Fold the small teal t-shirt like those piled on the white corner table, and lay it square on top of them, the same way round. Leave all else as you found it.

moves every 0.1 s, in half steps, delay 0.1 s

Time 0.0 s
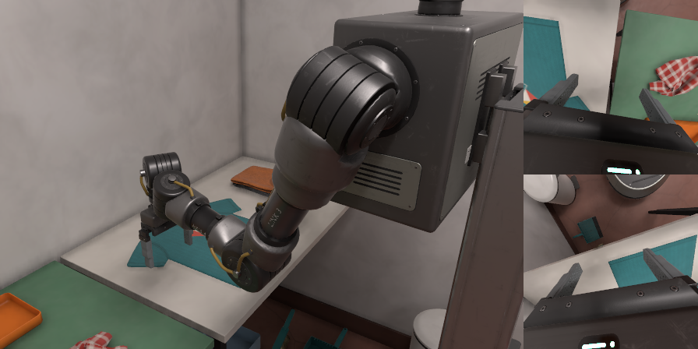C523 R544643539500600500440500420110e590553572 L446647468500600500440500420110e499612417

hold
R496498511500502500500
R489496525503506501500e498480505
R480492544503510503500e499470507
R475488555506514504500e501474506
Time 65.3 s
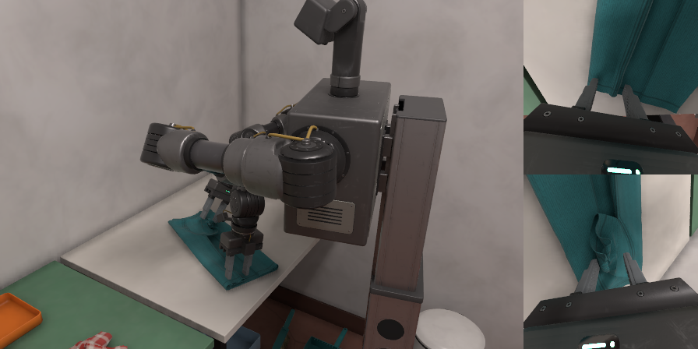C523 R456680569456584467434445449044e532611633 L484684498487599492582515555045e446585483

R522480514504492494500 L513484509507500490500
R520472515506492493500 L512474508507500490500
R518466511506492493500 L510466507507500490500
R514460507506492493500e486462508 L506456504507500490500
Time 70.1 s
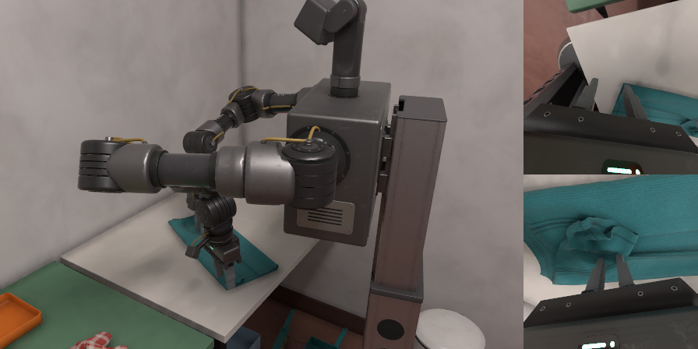C523 R451684556492599493567500426020e487591608 L478672476507600506440499580045e427579440

R517506523 L496502486500476500500
R516502526 L496502486500478500500
R517502527 L495502489501480497500
R517500527 L496502491501480497500
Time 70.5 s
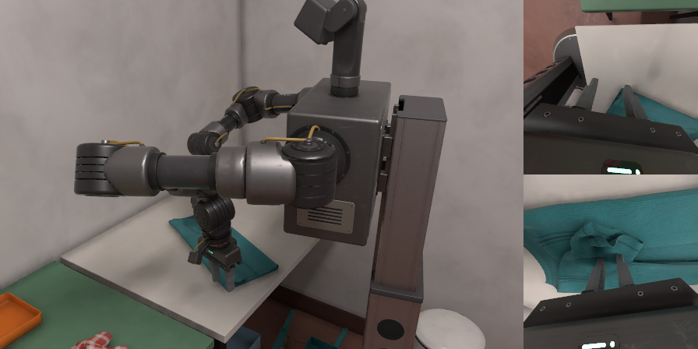C523 R453686560492599493567500426020e490592611 L477673473506600507429499571045e427579436

R517500527 L496502491499482498500
R516500526e519492522 L497500493500486500500
R517500527e518492520 L498500495500492500500
R516498526e518490520
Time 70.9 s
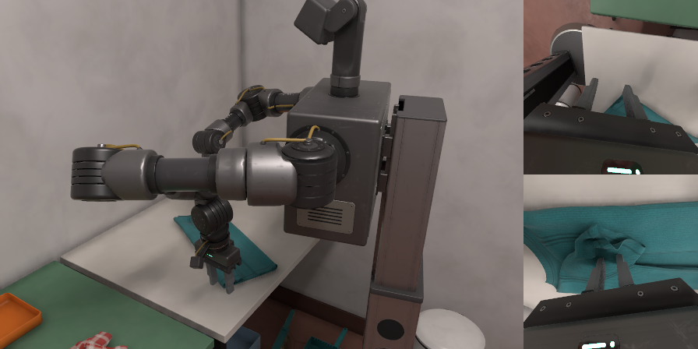C523 R456686565492599493567500426020e494592616 L476673472507599508421500561045e427580433

R513496525
R513494523
R514490522
R513482518
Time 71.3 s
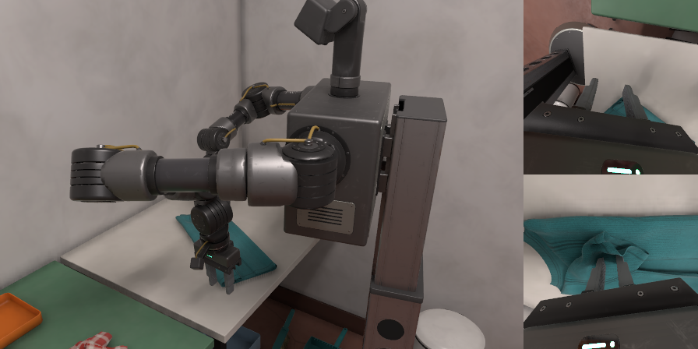C523 R460686570492599493567500426020e498590619 L476673471506599509420500559045e427580432

R511470515
R509460511
R511448504
R514440498
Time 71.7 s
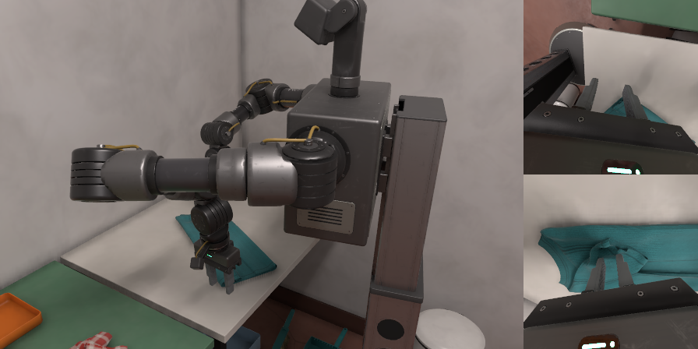C523 R462681574492599493567500426020e501587623 L476673471506599509420500559045e427580432

R517438494
R518446492
R513466494
hold
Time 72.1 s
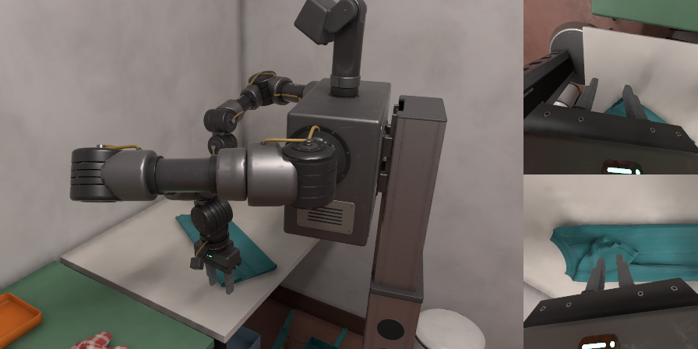C523 R465670573492599493567500426020e502580625 L476673471506599509420500559045e427580432

hold
hold
R499500498
R498500496 B500500498
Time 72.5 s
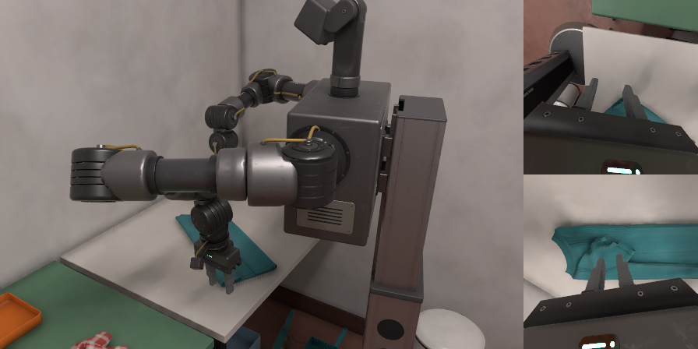C523 R465668573492599493567500426020e502579625 L476673471506599509420500559045e427580432

R498500495500498500500 L499500503 B500500496
R496500495 L500500504500502500500 B500500493
R496500495 L500500509 B500500491
R492500493500498500500 L500498509500502500500 B500500489
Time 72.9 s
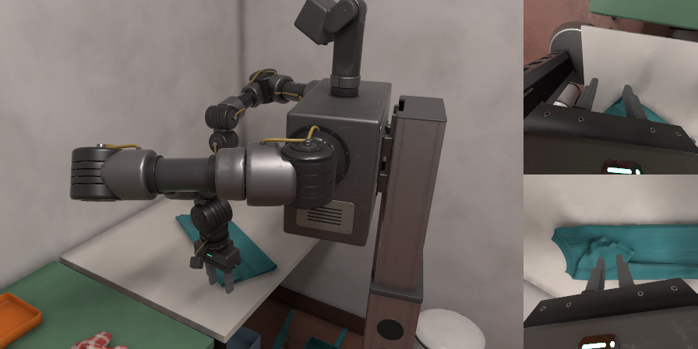C523 R466668572492599493567500426020e503579625 L476673472506599509420500560045e426580434

R491500489500496500500 L499498507500502500500 B500500487
R487500486500496500500 L500500504 B500500485
R484500483500494500500 L500500504500502500500 B500500483
R480500480500494500500 L501500506500502500500 B500500481
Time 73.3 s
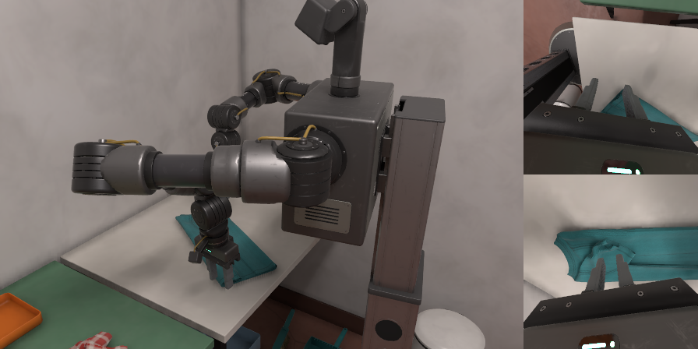C523 R467668574492599493566500425020e506579625 L476673477507599508423500564045e425579440

R479500479500492500500e477492482 B500500480
R478500475500492500500 L500500504500502500500 B500500479
R472498473500492500500 L500500504 B500500478
R472498471500492500500 L500500504500502500500 B500500477
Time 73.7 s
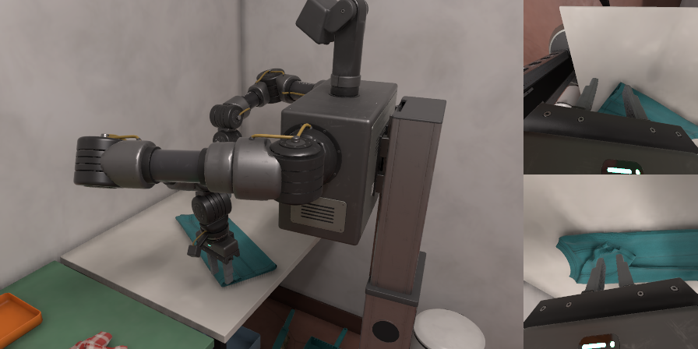C523 R468668575492599493565500424020e509579624 L475673482507599508428500569045e423579448

R469498470500490500500 B500500475
R471500469500490500500 L502500504500502500500 B500500475
R468500468501490502500 B500500475
R467500467501490502500 L501500502 B500500475
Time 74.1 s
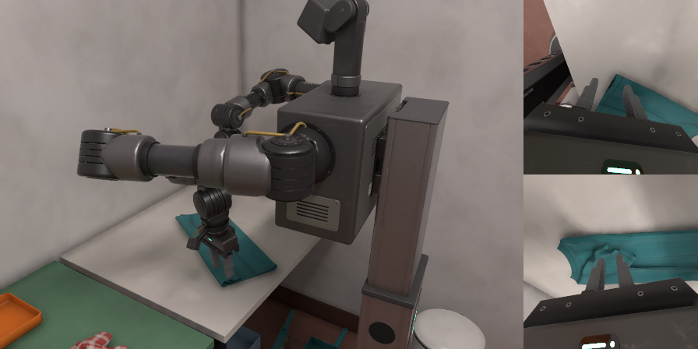C523 R469668576493599493564500423020e513579623 L476673489508599507434500575045e421579458

R465500466500490500500 B500500475
R465500466500490500500 B500500475
R465500466500488500500 B500500475
R467500467498490501500 B500500476
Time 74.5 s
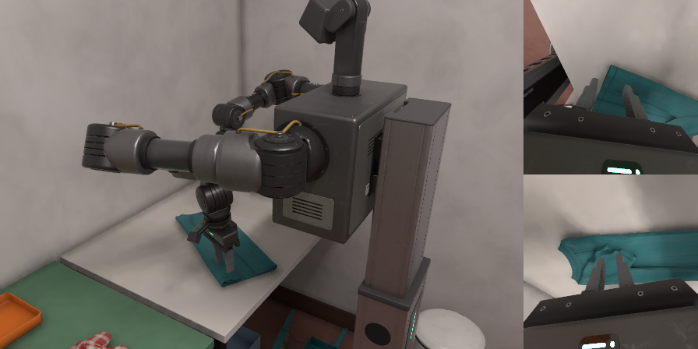C523 R469668576492599494564500423020e516579620 L476673495509599506440500580045e419579468

R467500467498490501500 L499500498 B500500477
R467500467500490500500 B500500478
R467498467500490500500e466492469 L500500496 B500500480
R468498468500490500500 L500500496500498500500 B500500481
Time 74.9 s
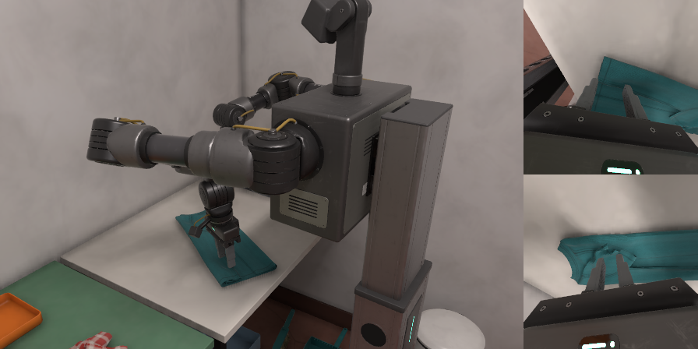C523 R469668576492599493564500423020e519580617 L477673500509599506445500584045e418579477

R470498472501490502500 L500500496 B500500482
R473500475501490502500 L498498496 B500500484
R476500476500492500500 L500500496500498500500 B500500486
R479500477500494500500 L499500494 B500500488
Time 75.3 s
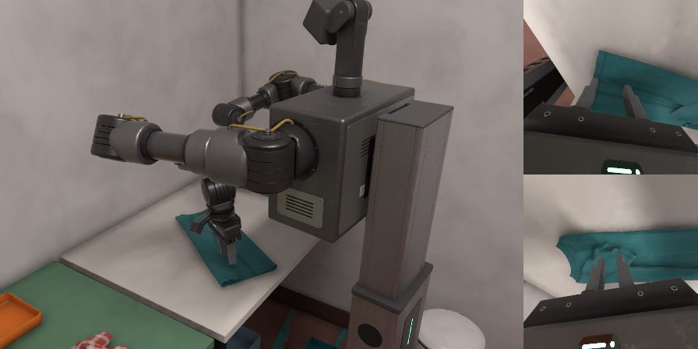C523 R468668575492599493565500424020e520579614 L478673503509599506448500586045e418579484

R479498479500494500500 L499500494500498500500 B500500490
R484500483500494500500 L497500493500498500500 B500500492
R486500484 L498500495 B500500494
R488500488500496500500 L499500494500498500500
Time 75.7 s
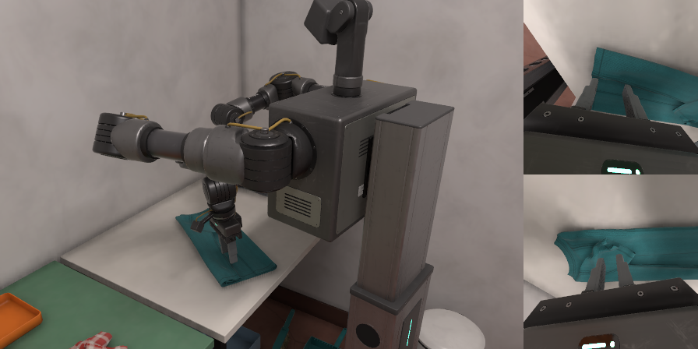C523 R467668574492599493566500425020e519579611 L478673505509599505450500587045e418580488

R489500490 L499500494500498500500
R492500493 L499500492500496500500
R495500494500498500500 L498500495
hold
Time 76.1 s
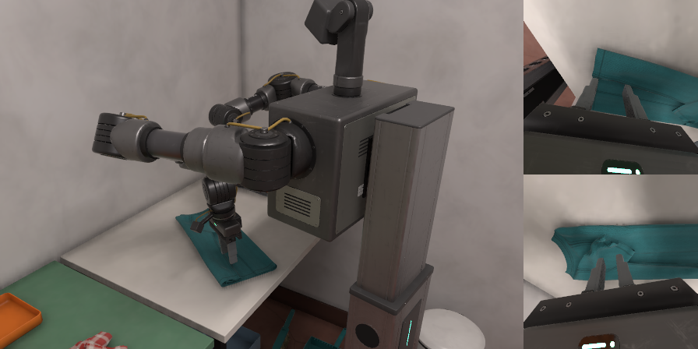C523 R465668572492599493567500426020e518579609 L478673504509599505449500586045e417580487

hold
hold
R507500492500502500520 L501500497500500500495
R514500483 L500502496
